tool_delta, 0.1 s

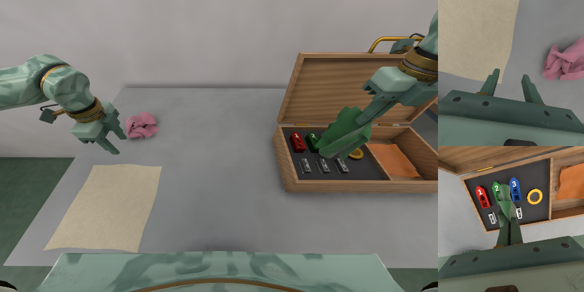R 368 260 268, 0 100 0, 100 0 1, 3. L -318 370 274, 0 100 0, 2 0 100, 48. Base. Head 0 54. Camera 492, 0 81 58, 100 0 0

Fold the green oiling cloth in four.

R500535512500500500503 L500500500 E499500
